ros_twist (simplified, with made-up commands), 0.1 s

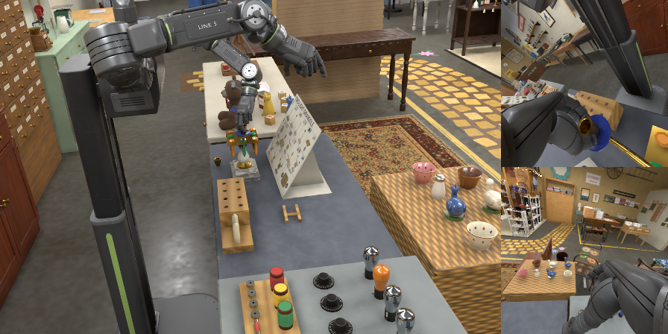R 502 -359 623, 21 44 -87, 90 -44 0, 53, tips 12 -5 104, 12 84 105, 5 37 62, -8 34 55, -18 33 50. L 376 223 258, 1 1 -100, 45 89 1, 21, tips 12 -23 104, 19 -57 105, 4 -56 104, -9 -35 47, -18 -34 43. Base. Camera 286 -1462 961, 6 89 -46, 99 -10 -7

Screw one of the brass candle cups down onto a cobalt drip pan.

right_twist: {linear: {x: 0.002, y: 0.003, z: 0.001}, angular: {x: 0.00, y: 0.00, z: 0.00}}
right_gripper: {position: 0.053}
right_thumb: {thumb_x: 0.000, thumb_y: 0.000, thumb_z: 0.000}
right_index: {index_x: 0.000, index_y: 0.000, index_z: 0.000}
right_middle: {middle_x: 0.000, middle_y: 0.000, middle_z: 0.000}
right_ring: {ring_x: 0.000, ring_y: 0.000, ring_z: 0.000}
right_little: {little_x: 0.000, little_y: 0.000, little_z: 0.000}
left_twist: {linear: {x: -0.006, y: -0.007, z: -0.002}, angular: {x: 0.00, y: 0.01, z: -2.05}}
left_gripper: {position: 0.006}
left_thumb: {thumb_x: 0.000, thumb_y: 0.000, thumb_z: 0.000}
left_index: {index_x: 0.000, index_y: 0.000, index_z: 0.000}
left_middle: {middle_x: 0.000, middle_y: 0.000, middle_z: 0.000}
left_ring: {ring_x: 0.000, ring_y: 0.000, ring_z: 0.000}
left_little: {little_x: 0.000, little_y: 0.000, little_z: 0.000}
cmd_vel: {linear: {x: 0.000, y: 0.000}, angular: {z: 0.00}}
